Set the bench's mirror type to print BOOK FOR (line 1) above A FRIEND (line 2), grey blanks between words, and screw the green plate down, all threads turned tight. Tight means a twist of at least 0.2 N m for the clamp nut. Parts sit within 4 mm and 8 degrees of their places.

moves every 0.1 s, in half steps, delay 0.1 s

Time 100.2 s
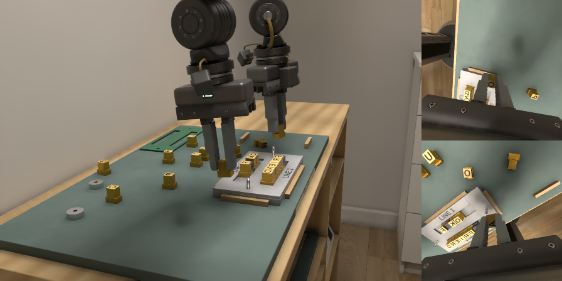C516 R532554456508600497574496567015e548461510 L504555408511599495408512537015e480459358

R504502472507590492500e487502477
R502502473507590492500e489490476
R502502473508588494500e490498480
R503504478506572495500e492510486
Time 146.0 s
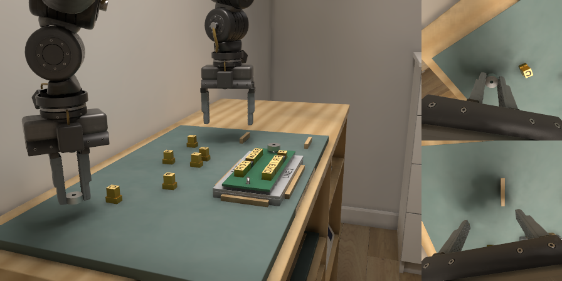C516 R510558490500600500600500494081e555458520 L449561402500600500590500544023e479464354

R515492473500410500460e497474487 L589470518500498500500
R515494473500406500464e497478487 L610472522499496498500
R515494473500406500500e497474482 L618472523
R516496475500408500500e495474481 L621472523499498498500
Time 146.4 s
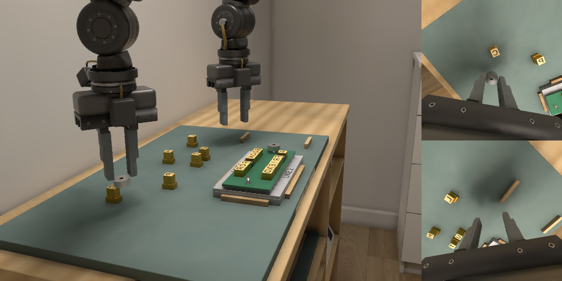C516 R513556485499600501580500560030e554453516 L471555406499600500589501546020e479459351

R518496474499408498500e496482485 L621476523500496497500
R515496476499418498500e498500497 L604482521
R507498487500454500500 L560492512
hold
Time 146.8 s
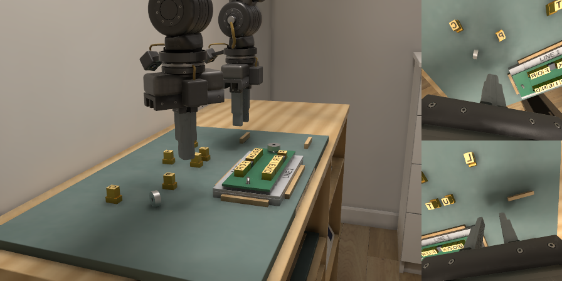C516 R516556480500600500537500593031e554451514 L492551410500600500588500548000e480456355

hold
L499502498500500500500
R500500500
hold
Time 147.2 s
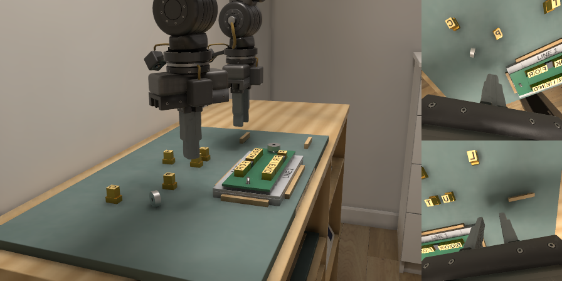C516 R516556480500600500537500593031e554451514 L492551410500600500588500548000e480456355

hold
L494504499495518506536
L486510498489540516500
L480514500481560522500
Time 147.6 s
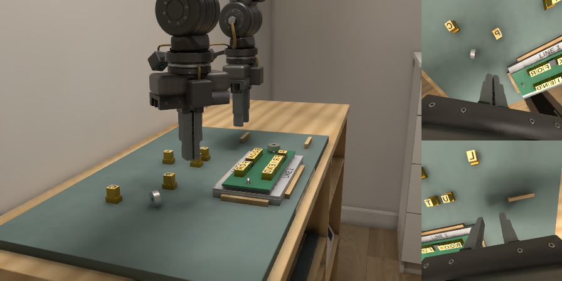C516 R516556480500600500537500593031e554451515 L490552409494600497594507535016e481456359

L477516500472574526500
L474516499467580525500e532474599
L474514499463578524500e540470602
L472512499456576521500e541490600
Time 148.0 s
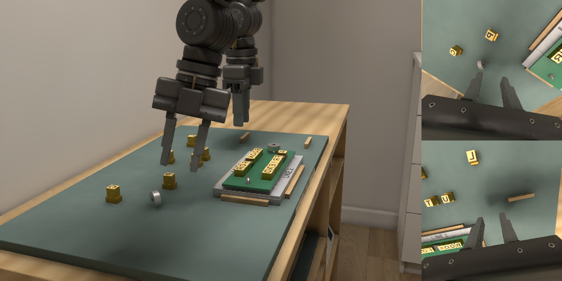C516 R516556480500600500537500593031e554451515 L486555409473595485595524482036e484453373

L474514499451574518500e539512594
L474514499447572516500e548516599
L477514500447566513500e559510601
L480510500452552509500e553514583
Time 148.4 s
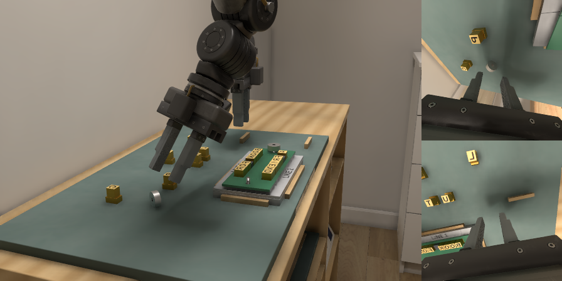C516 R516556480500600500537500593031e554451514 L479559409448580472562514423036e497454399

L486506501462538506500
L494504499478520504500
L498502497
L499500498500500500500
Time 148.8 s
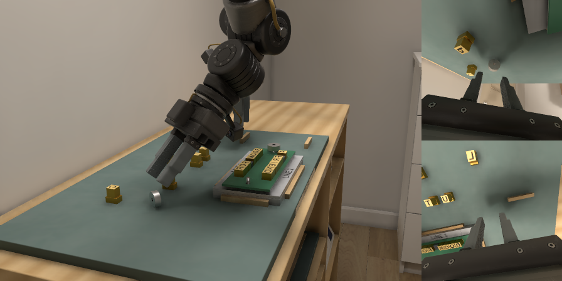C516 R516556480500600500537500593031e554451515 L477560409440573468547500412036e502457407

hold
L501502502
L500512500
L499524498
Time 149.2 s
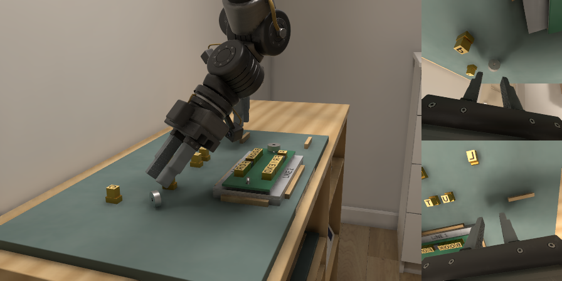C516 R516556480500600500537500593031e554451515 L477561409440573468547500412036e502458407

L499530498
L499530498
L502526499
L501518502
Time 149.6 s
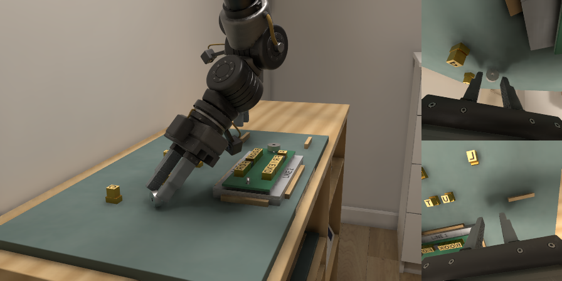C516 R516556480500600500537500593031e554451515 L477567409440573468547500412036e502464408

L501512502
L500506500500500500464
hold
hold
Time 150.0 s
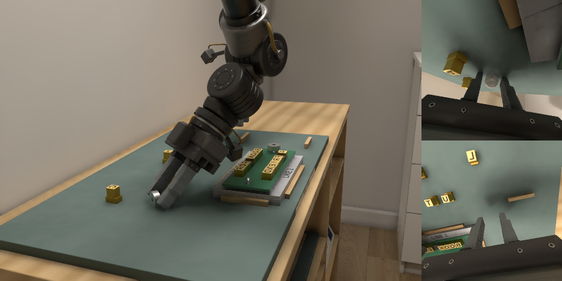C516 R516556480500600500537500593031e554451515 L477569409440573468547500412028e502466408

hold
L500496500
L500484500
L500468500
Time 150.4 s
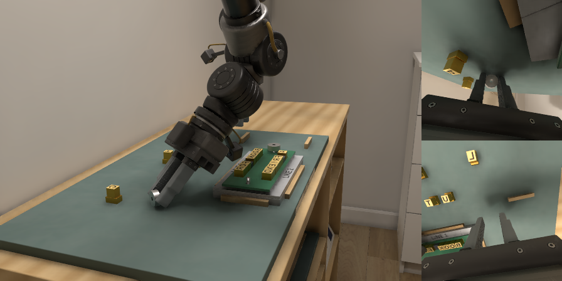C516 R516556480500600500537500593031e554451515 L477567409440573468547500412023e502464408

L502460499
L502460499
L500474500
L499490498
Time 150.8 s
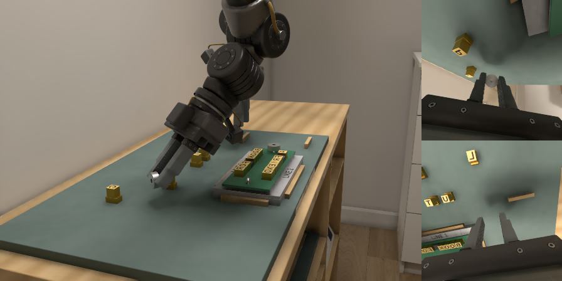C516 R516556480500600500537500593031e554451515 L477560409440573468547500412023e502459407

hold
hold
L500502500521490501500e487488480
L498502501542478503500
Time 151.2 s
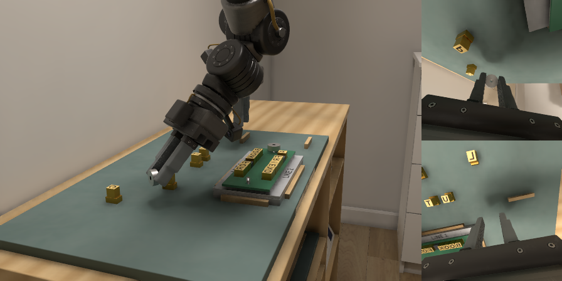C516 R516556480500600500537500593031e554451515 L477560409440575470550506414023e501457405

L500502500558470501500
L498504501570462497500
L498504501575458493500e431504374
L498502501574456489500
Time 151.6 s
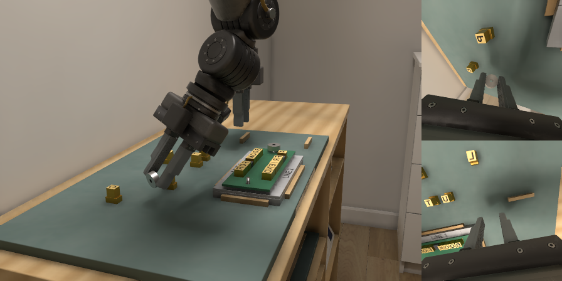C516 R516556480500600500537500593031e554451515 L477560410446583491568537437023e493454392

L500502500573454484500e439540345
L498500501573454480500
L497500500570454477500
L500500500569456472500
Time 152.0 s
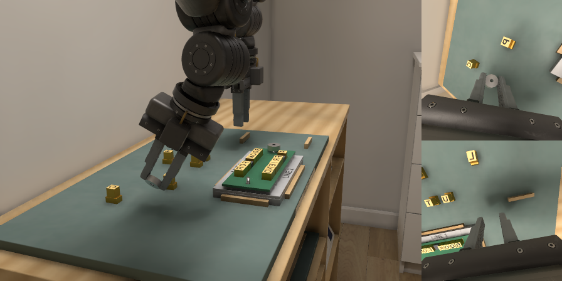C516 R516556480500600500537500593031e554451515 L476561410455587520587548489023e480461360

L501498502567456466500
L501496502566458462500
L500494500558464463500e527564364
L497498500547472469500
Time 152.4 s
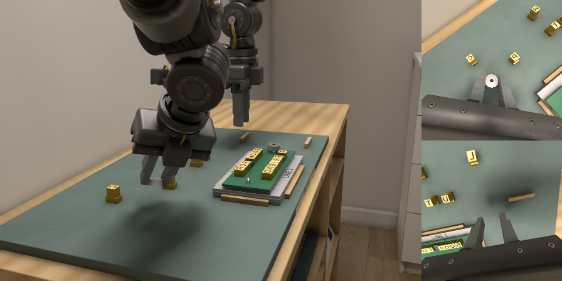C516 R516556480500600500537500593031e554451515 L476560410465580548591517537023e479474326

L498518501527484482500
L501538502511496494500
L502540503
L500532500e500518500
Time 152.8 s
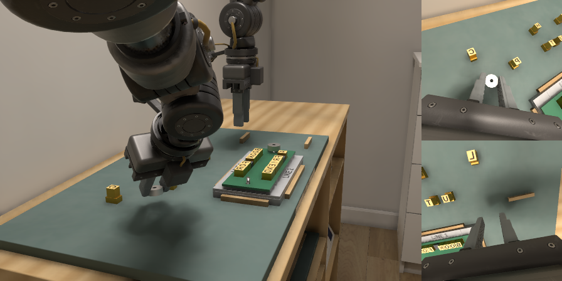C516 R516556480500600500537500593031e554451515 L476565410469575558588500548023e484485312

L500518500
L502508499
L503504500
L500502500500500500510
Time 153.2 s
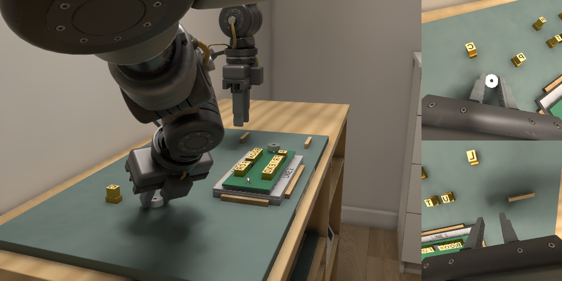C516 R516556480500600500537500593031e554451515 L476569410469575559588500547023e484488312

L500500500500500500509
hold
hold
L500498500
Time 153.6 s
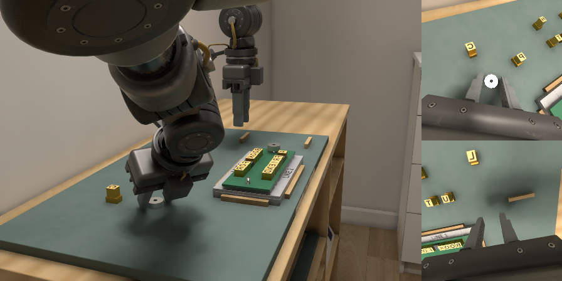C516 R516556480500600500537500593031e554451515 L476569410469575559588500547032e484488312

L504490495
L507478490
L508460484
L509450483496500498500
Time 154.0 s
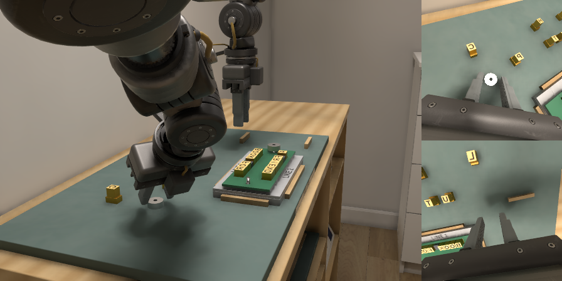C516 R516556480500600500537500593031e554451515 L477564408469575559588500547032e485485310

L506468495476502485500
L500490507455502474500
L493498510443500471500e467406648
L492498509440498471500e481418653
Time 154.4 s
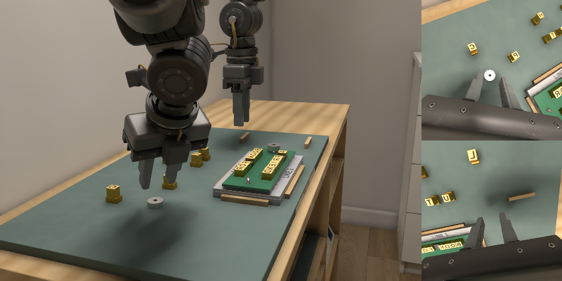C516 R516556480500600500537500593031e554451514 L478560407479589541589499546032e481473320

L495494506440498471500e494438650
L498494504447498473500
L500498503465498481500
L501508502
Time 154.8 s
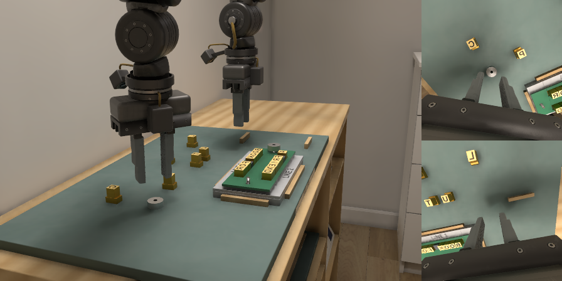C516 R516556480500600500537500593031e554451515 L477559409498600503588500547032e479460350

hold
hold
hold
hold
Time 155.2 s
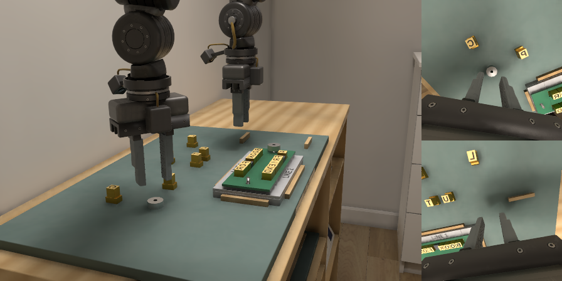C516 R516556480500600500537500593031e554451514 L477560409500600500588500548032e479461355

hold
hold
L497520500500516500500
L497536500498528501500
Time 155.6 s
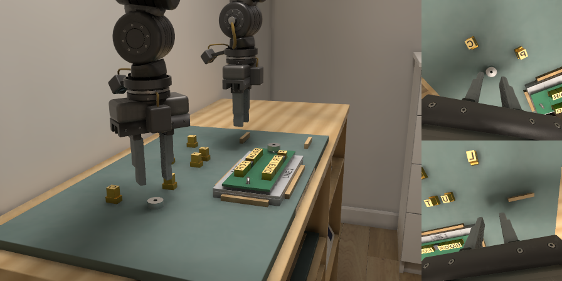C516 R516556480500600500537500593031e554451515 L477560409500600500589500546032e479461355

L500538500498520501500
L501532502
L500524500
L502518499
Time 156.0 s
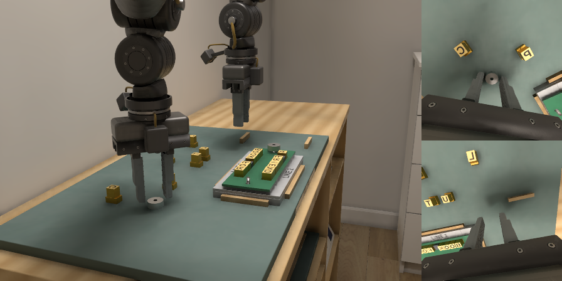C516 R516556480500600500537500593031e554451515 L476569409500600500594500535032e479466357

L500510500
L500506500500500500468
hold
hold
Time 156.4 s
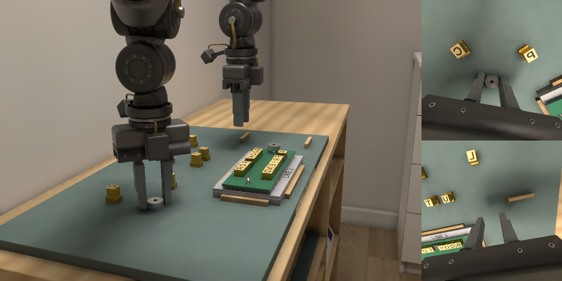C516 R516556480500600500537500593031e554451515 L476570409500600500594500535024e479468358

hold
R502498499500496500500 L500494500
R504496492500476500500 L500468500e502472493
R507494487500452500500 L506440501e506452491
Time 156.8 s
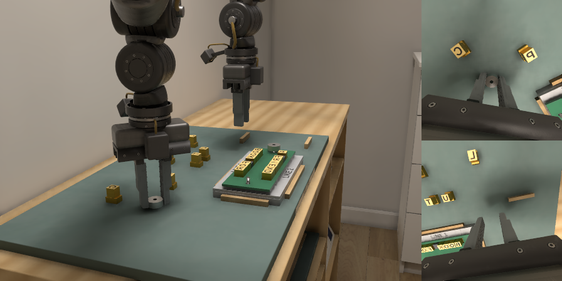C516 R516556480500600500533500594031e554451515 L476569409500600500594500535023e479467358

R514492479500428500500 L527438502500496500500e507456492
R518494474500410500500 L553452507500494500500e507468502
R517494472500402500500 L580458512500490500500e508472514
R518496474500402500500 L599458515499488498500e510466523
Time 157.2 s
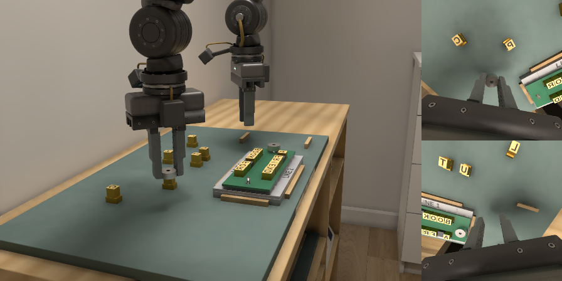C516 R519554474500600500467500594031e553446510 L487556410499600500592501540023e480457357

R518498474500400500500e496500491 L609462515499488498500e511470534
R518498471500400500500e494504492 L608470516500488497500e514476545
R519502473499400498500e492494483 L591482514500490497500
R515502473500400500500 L567494509499492498500
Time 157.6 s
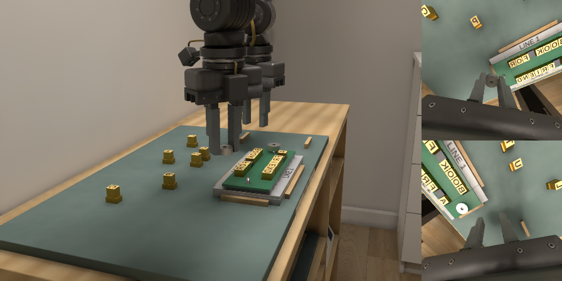C516 R523554469499600500416500554031e552446508 L507550413499600500588501547023e483452363

R515504471500400500500 L536506505
R517504472502400499500 L511514502
R517506472502400499500 L500512500
R517508472500402500500e492508489 L499506498
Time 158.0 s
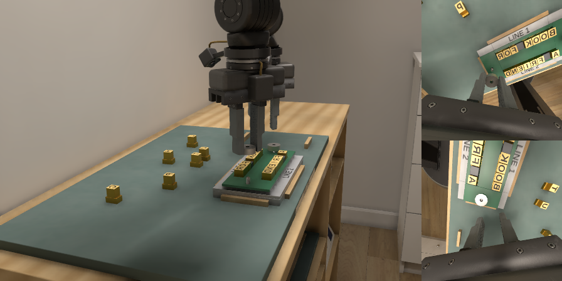C516 R527555462500600501404500472031e549443501 L514551414500600499587500549023e484453370

R517508472499402498500e491512492
R516510475499404498500e490504480
R515512476500418500500
R511510482500440500500 L500500500
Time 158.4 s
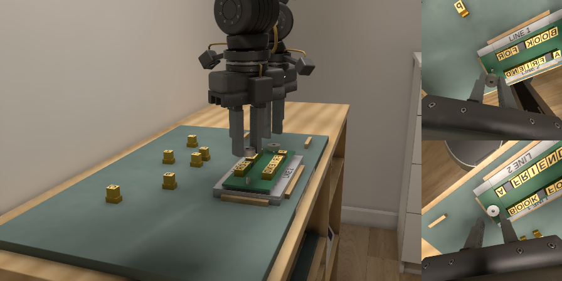C516 R530557457500600500439500421031e548444499 L514552414500600499587500549023e484453369

R506506491500468500500
hold
R501500502500498500500
hold
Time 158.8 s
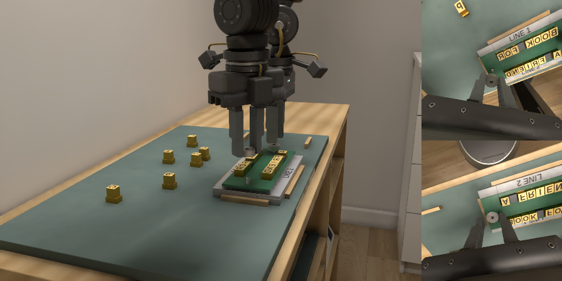C516 R531558455500600500457500410031e547445496 L513552414500600500587500549023e484453370

hold
R499506498 L502516499
R497512500 L503530500500498500500
R497514500 L501534502
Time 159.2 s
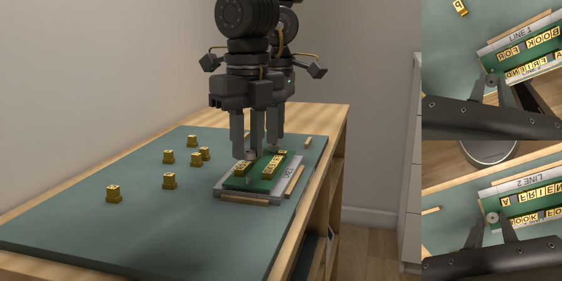C516 R531559455500600500457500410031e546446496 L514555414500600499587500550023e483456371

R497512500 L500530503
R499510498 L501524502
R500506500 L502516499
R500504500 L502510499
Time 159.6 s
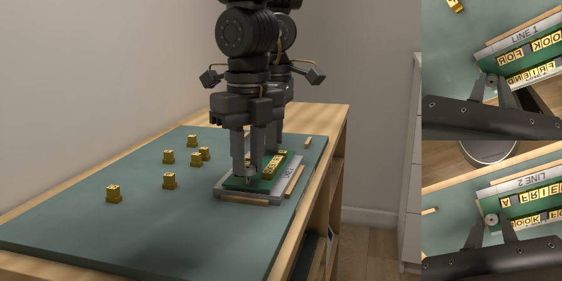C516 R530562455500600500457500410031e545448496 L514560414500600499587500550023e483460372

R500504500499502498500 L500506500
R502504499 L500506500
R500502500500500500469 L500506500
hold
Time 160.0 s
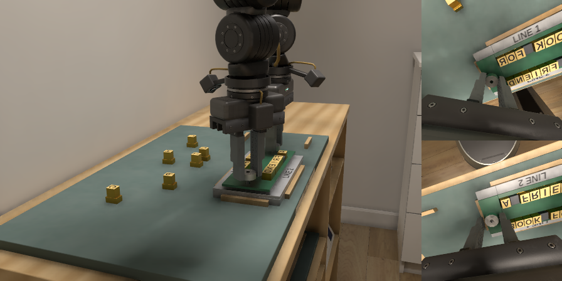C516 R530563455501600500457500410031e545449496 L514562414500600499587500550023e482462372

hold
hold
hold
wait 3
L500504500
